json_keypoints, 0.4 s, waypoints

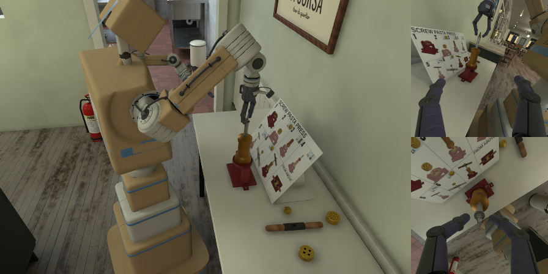R 414 -183 317, 0 0 -100, -84 -55 0, 35, tips 0 -26 146, 0 25 146. L 386 180 256, -2 -98 -18, -94 -4 33, 126, tips 0 75 146, 0 -74 147. Base. Camera -142 -889 886, 37 71 -60, 89 -46 0
{"right": {"points": [413.7, -182.9, 436.6, 436.6, -168.0, 316.5, 390.6, -198.0, 316.6], "thumb": [0.0, -26.2, 146.0], "index": [0.0, 25.3, 146.1]}, "left": {"points": [387.9, 298.3, 277.5, 317.1, 177.0, 280.2, 454.9, 183.4, 232.1], "thumb": [0.0, 74.6, 146.0], "index": [0.0, -74.1, 146.5]}, "base": [0.0, 0.0, 0.000]}

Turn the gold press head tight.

{"right": {"points": [413.8, -182.7, 436.7, 432.1, -171.0, 316.6, 395.4, -194.8, 316.7], "thumb": [0.0, -18.8, 146.0], "index": [0.0, 20.1, 146.1]}, "left": {"points": [387.8, 298.2, 277.6, 317.0, 176.9, 280.1, 454.9, 183.3, 232.2]}}
